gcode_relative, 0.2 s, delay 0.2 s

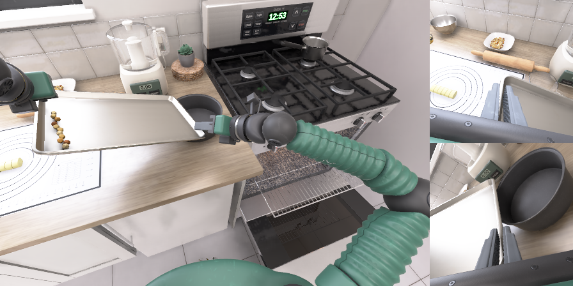R 538 -12 1028, 59 64 -49, 30 -74 -60, 9. L 548 384 1165, 67 41 -62, 40 -90 -16, 9. Base. Camera 111 -8 1453, 64 -7 -76, -11 -99 0

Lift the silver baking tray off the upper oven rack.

T1 G91 G1 X1.3 Y-2.0 Z-2.6 A5.0 B3.2 C0.5 S0.3
T2 G91 G1 X12.3 Y-18.5 Z27.3 A4.7 B3.2 C0.3 S0.0
